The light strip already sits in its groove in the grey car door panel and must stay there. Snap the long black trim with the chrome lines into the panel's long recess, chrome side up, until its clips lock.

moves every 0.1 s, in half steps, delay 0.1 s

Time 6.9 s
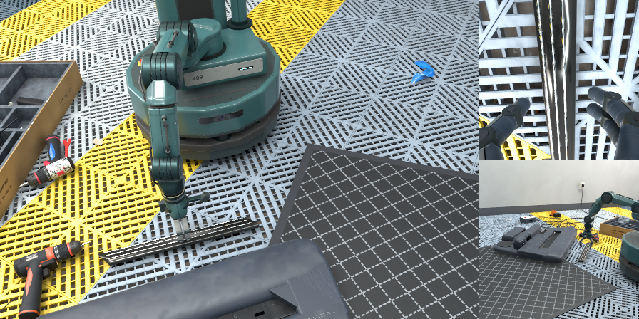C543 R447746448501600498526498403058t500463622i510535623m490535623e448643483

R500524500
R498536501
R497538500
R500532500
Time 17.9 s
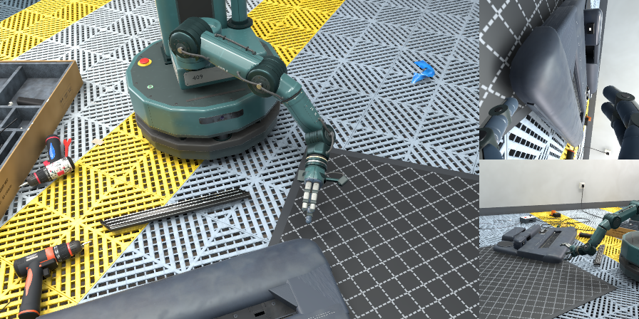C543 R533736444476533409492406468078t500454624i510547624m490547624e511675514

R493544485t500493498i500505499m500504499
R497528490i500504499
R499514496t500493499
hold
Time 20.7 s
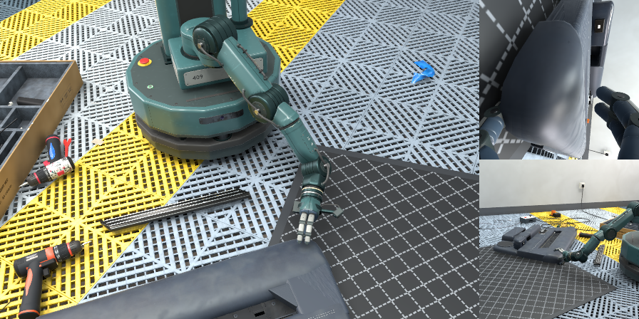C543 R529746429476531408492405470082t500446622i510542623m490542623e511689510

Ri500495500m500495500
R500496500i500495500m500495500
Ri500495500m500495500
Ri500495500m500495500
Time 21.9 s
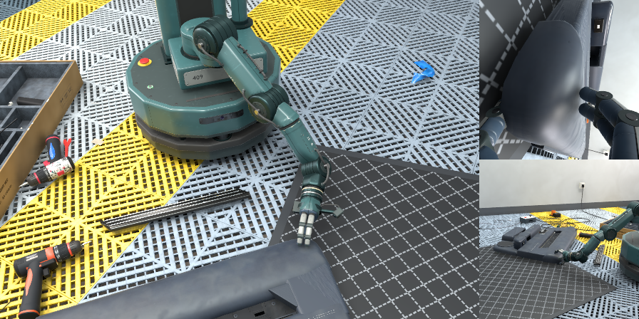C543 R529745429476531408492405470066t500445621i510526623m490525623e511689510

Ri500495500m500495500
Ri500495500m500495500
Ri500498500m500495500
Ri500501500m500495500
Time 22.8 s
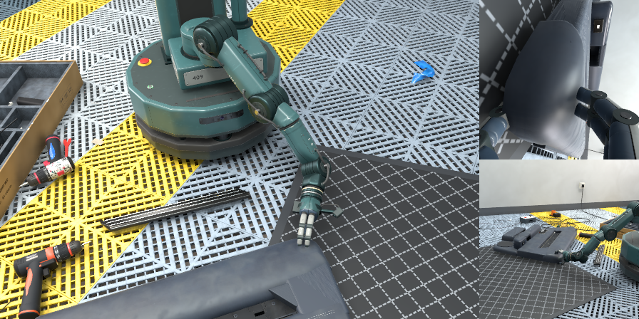C543 R529745429475529408492404472054t500453621i510523624m490521624e511690510

hold
Rt500538493m500468486
hold
hold
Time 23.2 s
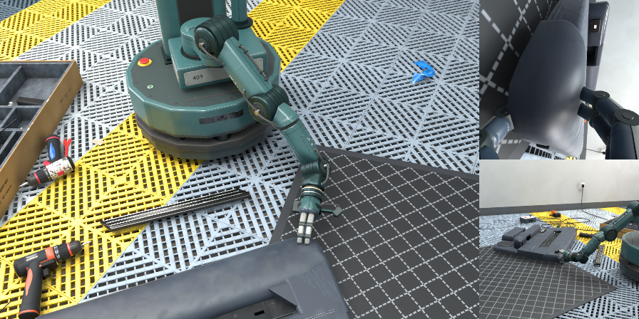C543 R529745430475527407493404474051t500458621i510524624m490522624e511690511

R500498497
R502496499
R506494505
R515494513
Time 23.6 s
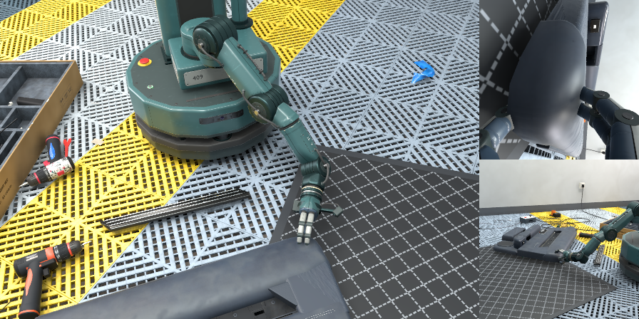C543 R529744430475527407493404474050t500458621i510524624m490523624e511690511

R527498525t500536493i500467486m500467485
R539500538
R546500548
R551500554
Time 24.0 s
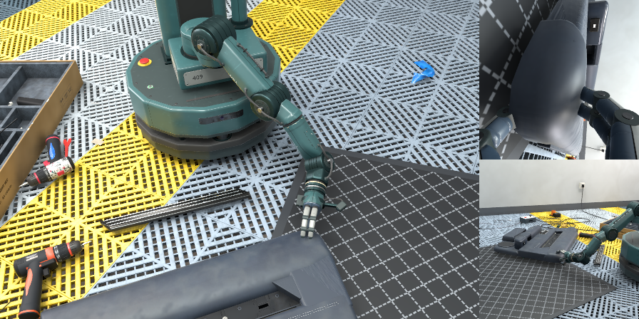C543 R532744435475527407493404474050t500459621i510525624m490523624e512689512

R552500556
R551500554
R550500552
R552498556
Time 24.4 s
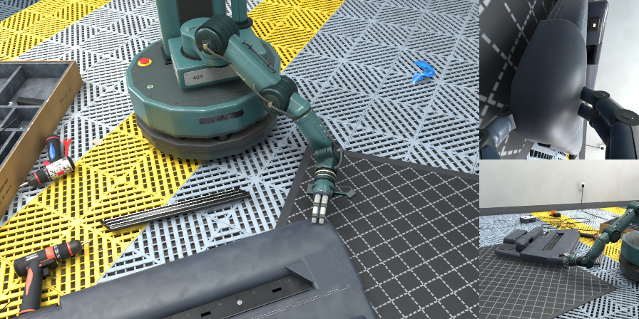C543 R542744447475527407493404474050t500459621i510525624m490523624e520688519

R554498557
R554498557
R553498560
R552498561
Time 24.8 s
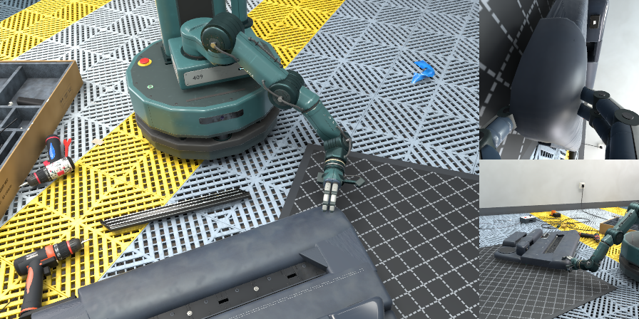C543 R549744456475527407494404474049t500460621i510525624m490523624e525688525

R547498565509498496500
R542498568509496496500
R539500574511496494500i500466485
R535500576511496494500
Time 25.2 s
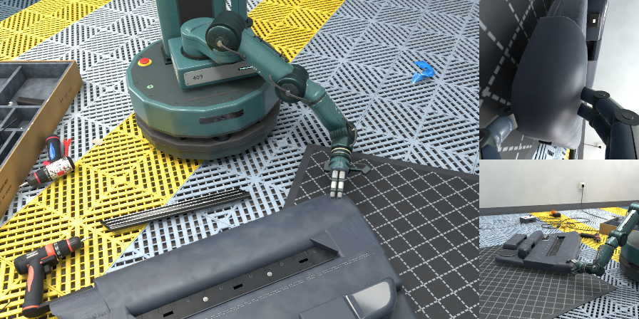C543 R556744468477526406494403475049t500460621i510525624m490523624e529688532

R534498577510494497500
R534498577510494497500
R532498579
R531498574512494496500
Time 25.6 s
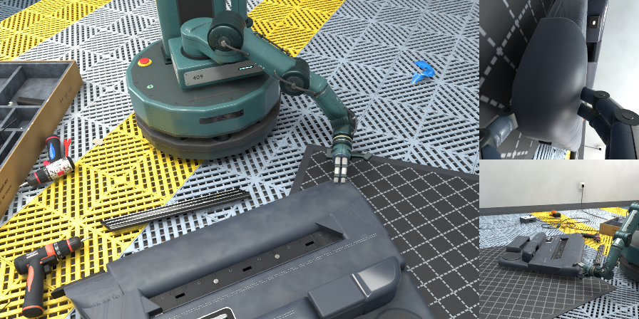C543 R561744484480526406495403474049t500460621i510525624m490523624e533687541

R530498565t500535492i500467487m500468486
R524502555
R522502541
R520500533
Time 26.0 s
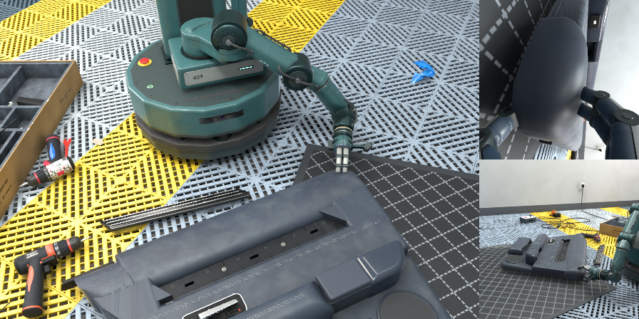C543 R564745493482526405495404474049t500461621i510525624m490523624e534688547

hold
R513498518
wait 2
R515496519
R516496521
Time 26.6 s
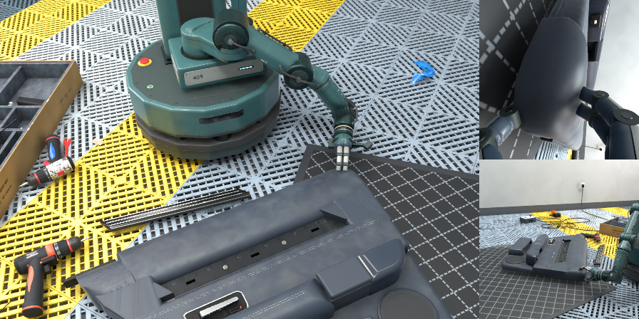C543 R564745494481527405495404474048t500461622i510524624m490522624e535688548

R518496527
R519496531
R519496528
R517498525
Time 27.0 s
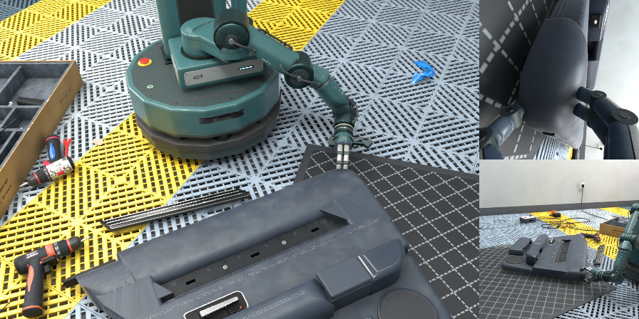C543 R565745496481527406495404473044t500461622i510521624m490518623e535688549

hold
hold
R514496515
hold
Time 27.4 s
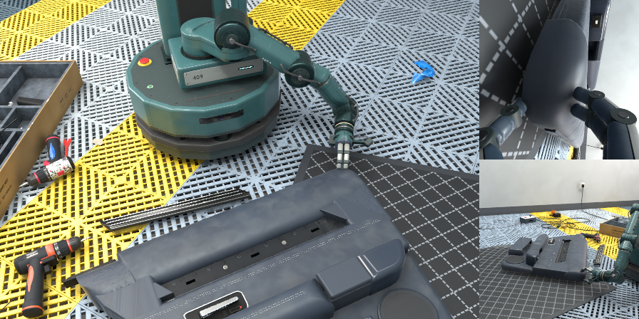C543 R565745497481528406495404473043t500461622i510520624m490518623e536688550

Rt500527495i500478492m500480492
R514498515t500510500i500492498m500493498
Rt500499500i500501500m500501500
Rt500495500i500507501m500507501
R500502500t500483500i500525501m500526502
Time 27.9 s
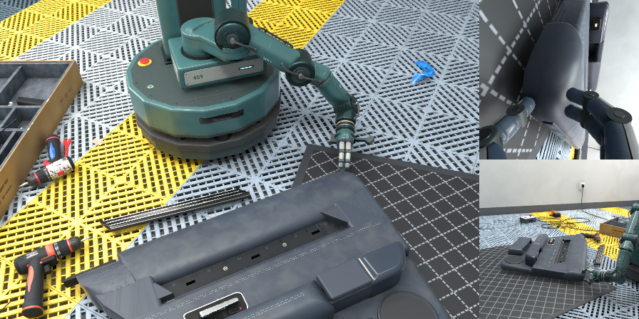C543 R567745499483530406494405471035t500465623i510516623m490514622e536687551

Rt500483500i500527500m500529501
R500498503t500489500
Rt500497499i500511499
Rt500503499
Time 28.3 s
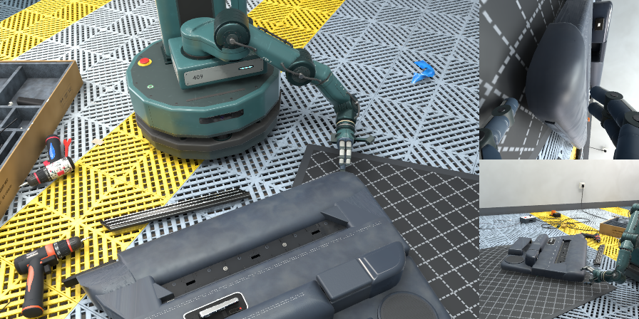C543 R567745499482531407494405469077t500449623i510541624m490540624e536686551

Rt500506500
Rt500505500
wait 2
R501498502
R502498503
hold
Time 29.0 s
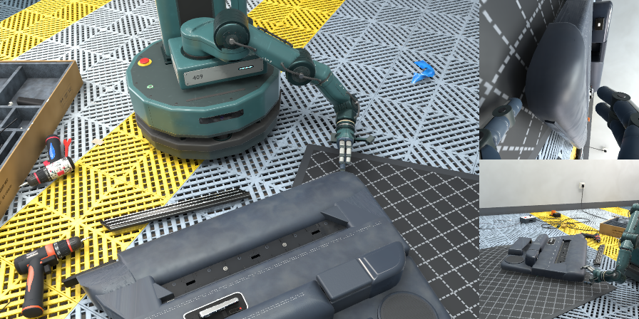C543 R567745499483531407494405469075t500454622i510545623m490544623e536686551

hold
hold
R502498509
R503498518
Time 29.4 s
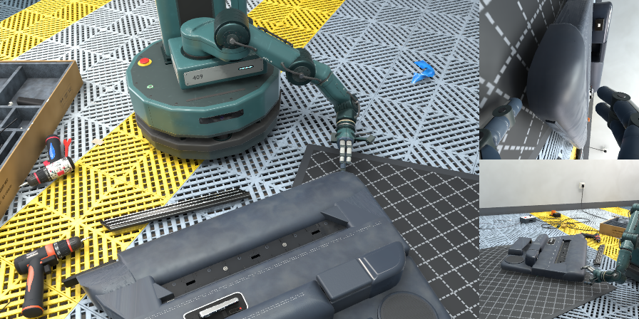C543 R567745500483531407494405469075t500454622i510545623m490544623e537686551

R505496529
R506494538
R507486540
R507470535
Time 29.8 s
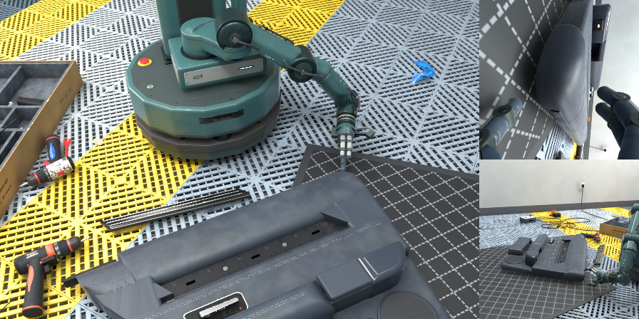C543 R569744508483531407494405469075t500454622i510545623m490544623e538686556

R505438526
R501410514503500500500
R490414487514494502500
R481434462528488504500
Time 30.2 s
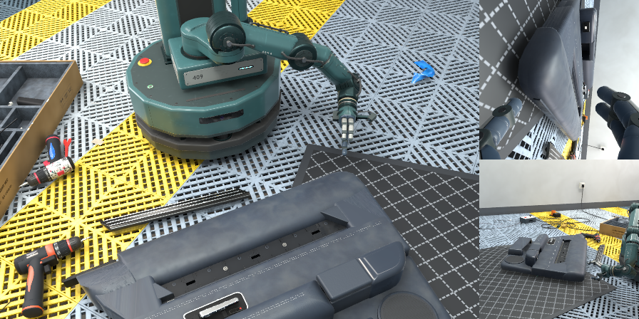C543 R569731511484534407495406467076t500454622i510545623m490545623e537676556

R474452442538484504500
R472462433544482504500
R471466429545482506500
R471466429545482506500
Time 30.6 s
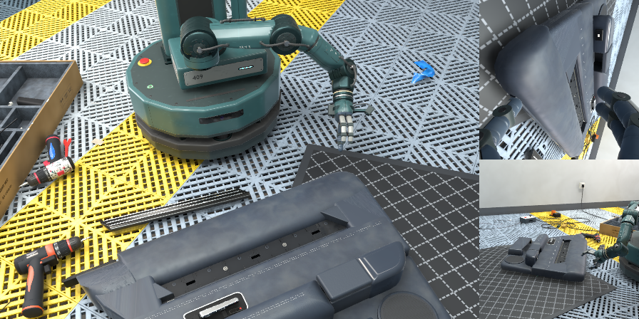C543 R563721497494562422505422438076t500454622i510545623m490545623e521651540

R470468427545482503500
R466472423545482503500
R463482415544482504500
R461490409545482506500
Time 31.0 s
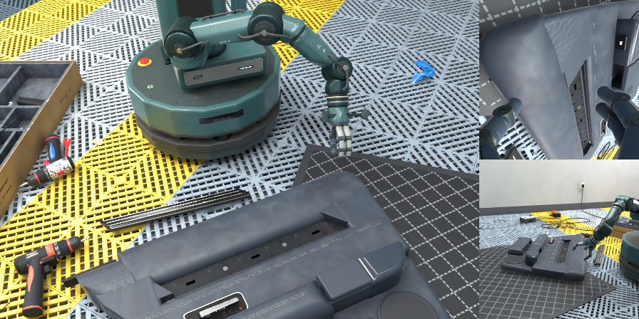C543 R557716481501584446517447417076t500454622i510545623m490545623e510636524

R460494405546482505500
R460496405545480503500
R460496402544480504500e484526409
R461498406544480504500e492552413
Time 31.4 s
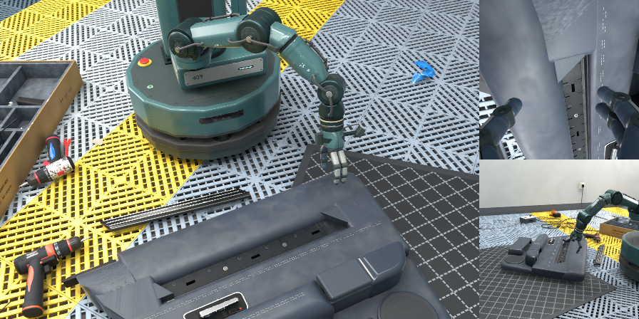C543 R549716463502596473529474408076t500454622i510545623m490545623e506633509

R469498426537484502500e502558430
R477498447526488501500e509556453
R485498471513494500500
hold
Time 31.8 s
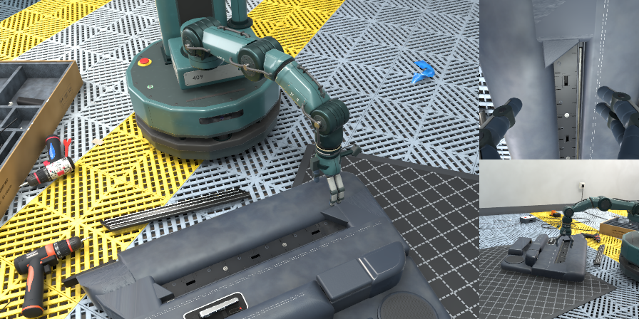C543 R544716449502600497539497408076t500454622i510545623m490545623e506644494

hold
hold
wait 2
R497498500
hold
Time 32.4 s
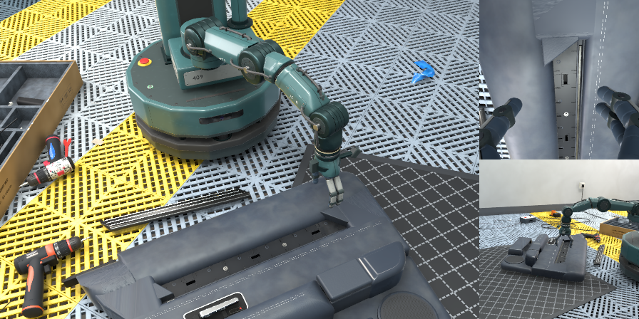C543 R543716448502600498539497408076t500454622i510545623m490545623e507646494

R499498498
hold
hold
hold
R481502517t500504500i500495500m500496500
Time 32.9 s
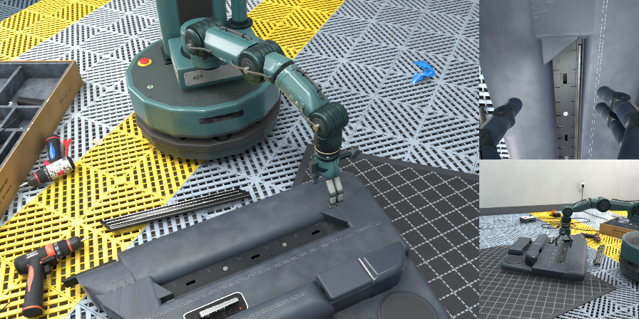C543 R543716448502600498539497408076t500454622i510545623m490545623e507646493

R461506537500502500500
R435510557500506500500i500495500m500496500
R420514573500508500500t500502500i500495500m500495500
R411516581502508499500t500502500i500495500
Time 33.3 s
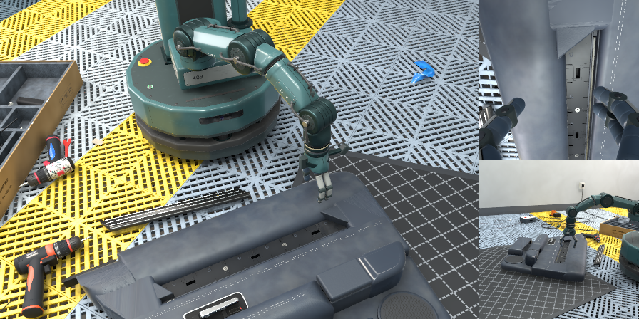C543 R535717455502600497537497407068t500458622i510540623m490541623e499638496

R409516582503508500500t500503500m500495500
R409516582501508502500t500503500m500497500
R411516581501508502500t500503500e443464544
R411516581503508500500t500499500e443474541
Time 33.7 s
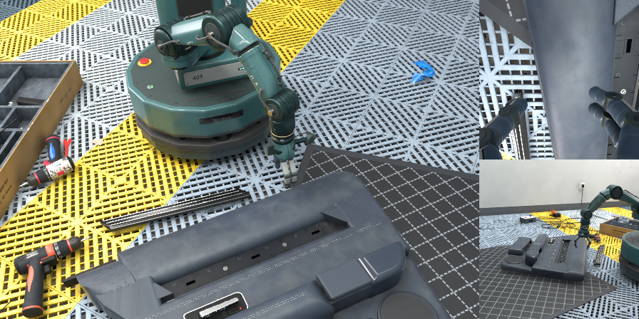C543 R516721473502600497532496405061t500461622i510536623m490536623e485626505

R414514578503508500500t500506500i500494500m500494500
R428512565t500502500i500499500m500499500
R450512546501504502500t500508500i500495500m500495500
R473504523t500499500i500503500m500502500
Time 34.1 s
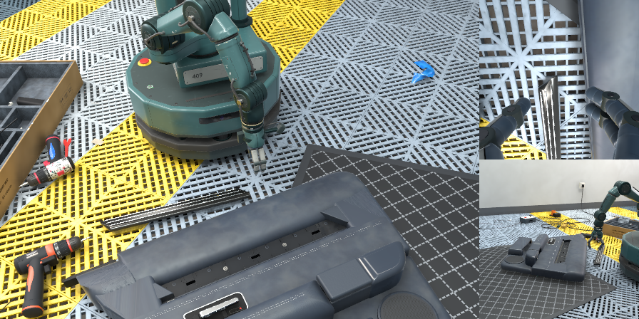C543 R498724489501600497527497404054t500464622i510533623m490533623e474620514

hold
Rt500497500i500503500
hold
R497500500
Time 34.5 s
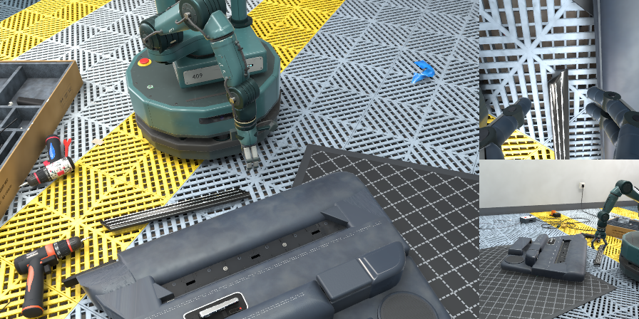C543 R495725492501600497526497403056t500464622i510535623m490534623e473619515

R479508496
R457516490
R432526484
R413534478
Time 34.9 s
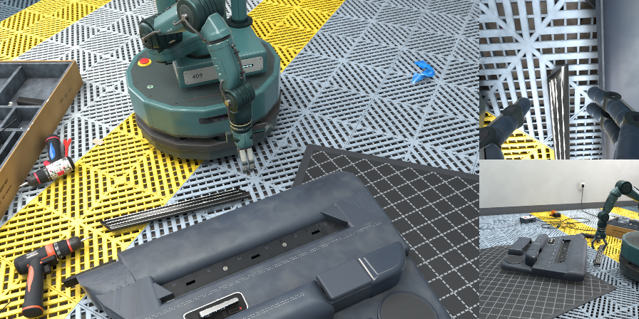C543 R490727490501600498526497403057t500464622i510535623m490535623e470620513

R403538476
R402538474
R403538476e436536476
R405538477500500500500e433536481
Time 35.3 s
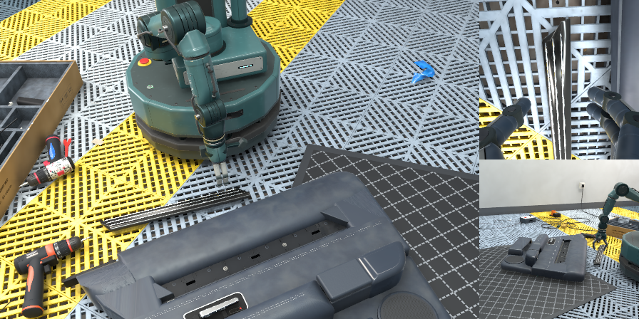C543 R470735485501600498526498403057t500464622i510535623m490535623e459625507

R416540479
R431540482
R453532488
R474524495
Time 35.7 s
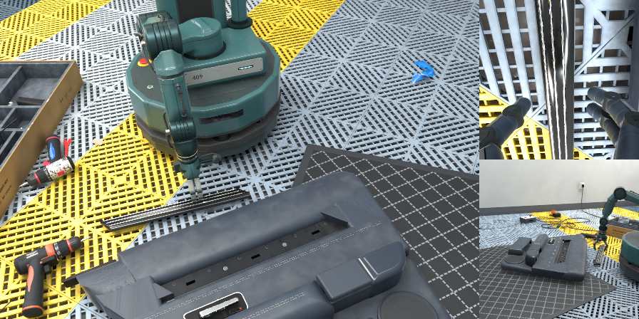C543 R451745480501600498526498403057t500464622i510535623m490535623e445635502

R489512498
hold
hold
hold
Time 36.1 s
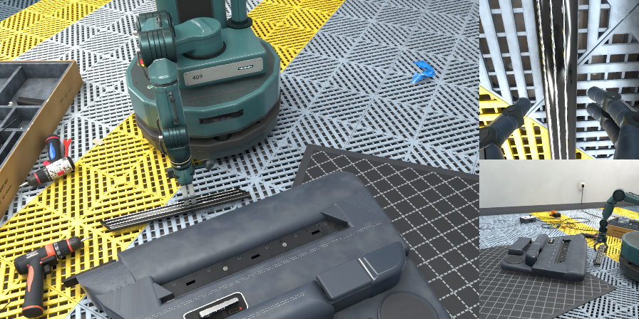C543 R449747480501600498526498403057t500464622i510535623m490535623e444637501

hold
R500508500
R500518500
R500528500
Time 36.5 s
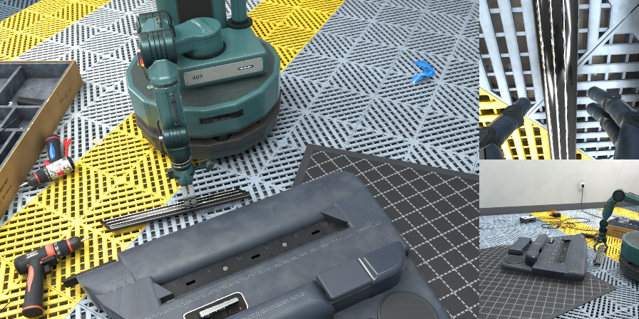C543 R449748480501600498526498403057t500464622i510535623m490535623e444637501

R502536499
R500534500
R500526500
R500518500
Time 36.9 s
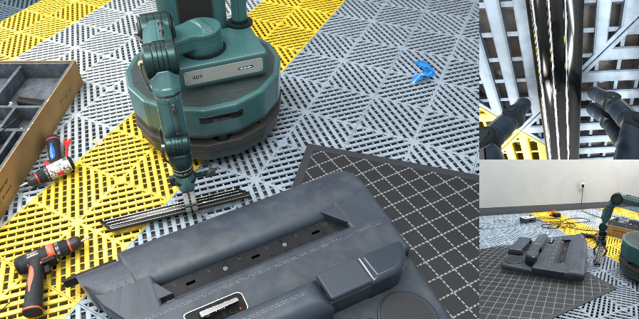C543 R449756480501600498526498403057t500464622i510535623m490535623e445644499

R500510500
R500504500
hold
hold
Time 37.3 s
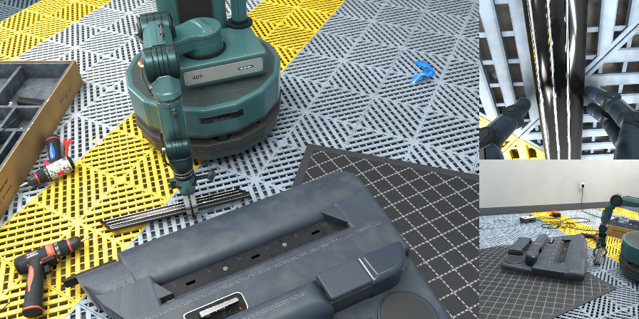C543 R449758480501600498526498403057t500464622i510535623m490535623e445646498

Rt500504500i500496500m500496500
Rt500505500i500495500m500495500
Rt500505500i500495500m500495500
Rt500505500i500495500m500495500
Rt500505500i500495500m500495500
Rt500505500i500495500m500495500
Rt500501500i500499500m500499500
Rt500507499i500495499m500495499
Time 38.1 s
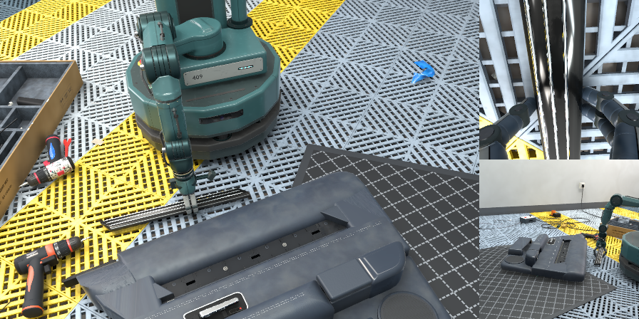C543 R449758480501600498526498403040t500473622i510528623m490528623e445646498

Rt500514497i500490498m500490498
Rt500519495i500486497m500486497
hold
Rt500518494i500485496m500484496
hold
Rt500518495i500485497
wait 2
R500490500
R500476500
R500454500
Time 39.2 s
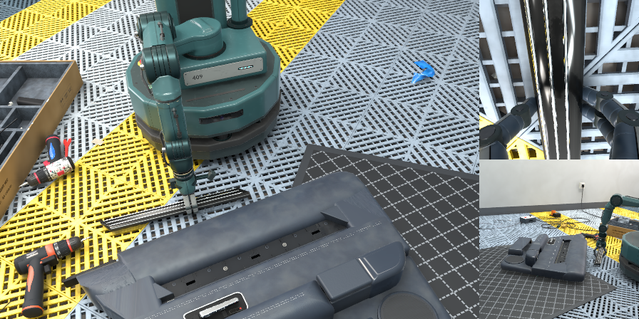C543 R449756480501600498526498403040t500473622i510527623m490527623e445644498

R500434500
R500414500e493430530
R505406496e495424536
R519416485e505440529
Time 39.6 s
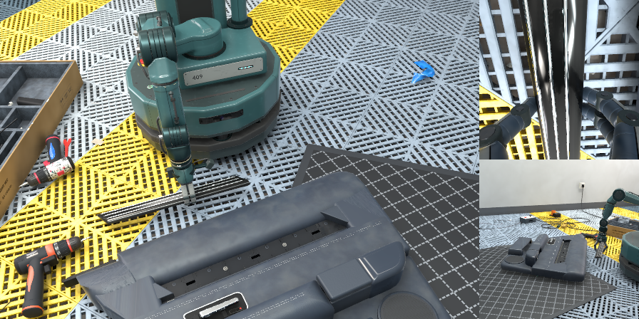C543 R449741479501600497526497403040t500473622i510527623m490527623e444630504

R535436471e517464512
R556460452e534486489
R571480438e545508473
R579490432
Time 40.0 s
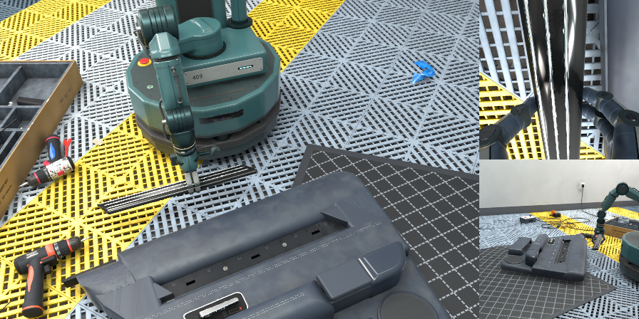C543 R456730473501600498526498403040t500473622i510527623m490527623e447625505

R582492433498498501500
R582494433497496500500
R580496434494494499500
R580498434493492498500
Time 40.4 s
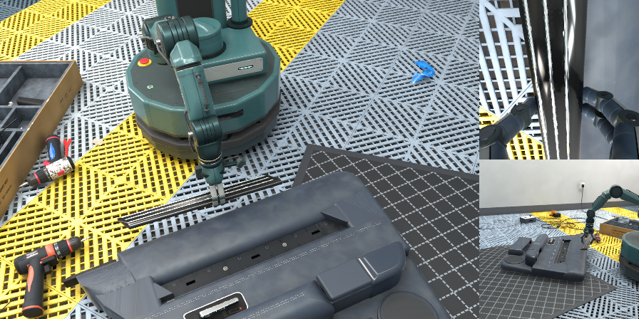C543 R476728457501600498528497404040t500473622i510527623m490527623e462632496

R582498433493490498500
R582498433492492499500
R580498434493492500500
R576500435494492499500
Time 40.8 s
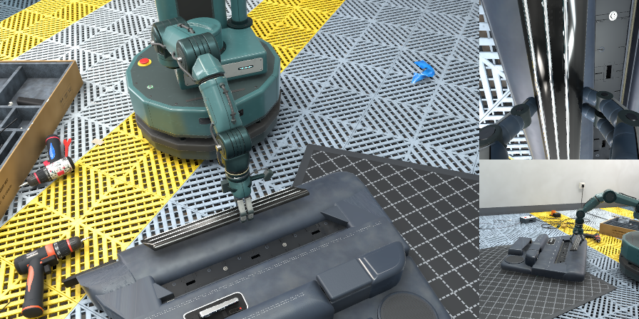C543 R492728444502600494533494406040t500473622i510527623m490527623e471638491

R570506439493492498500
R550520457494494499500
R531534474
R513542488
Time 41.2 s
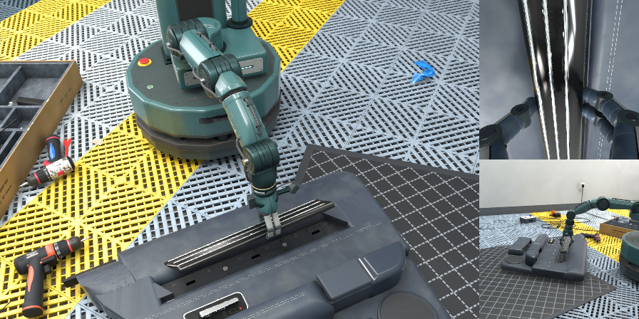C543 R507731432503600491538491408040t500473622i510527623m490527623e484653485

R505540496497500500500
R500528500
R500516500
hold
